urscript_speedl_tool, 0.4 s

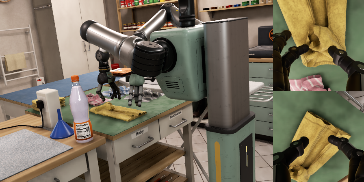R -37 409 1452, -8 100 -1, -14 -2 -99, 34, tips 0 -27 145, 23 98 133, 0 25 147, -23 103 129. L -201 404 1566, 0 100 0, -86 0 -51, 34, tips 0 27 145, 23 -57 152, 0 -25 146, -23 -59 153. Base. Camera 1347, -2 24 97, 99 10 0

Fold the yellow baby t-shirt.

speedl(in_tool([0.017, -0.009, 0.004, -0.04, -0.06, -0.60]), a=5) # right
rq_move(186) # right
set_thumb([0.000, 0.000, 0.000]) # right
set_index([0.000, 0.000, 0.000]) # right
set_middle([0.000, 0.000, 0.000]) # right
set_ring([0.000, 0.000, 0.000]) # right
speedl(in_tool([0.006, 0.019, 0.009, 0.00, 0.00, -0.25]), a=5) # left
rq_move(185) # left
set_thumb([0.000, 0.000, 0.000]) # left
set_index([0.000, 0.020, 0.003]) # left
set_middle([0.000, 0.000, 0.000]) # left
set_ring([0.000, 0.013, -0.001]) # left
set_base([0.000, 0.000, 0.000])
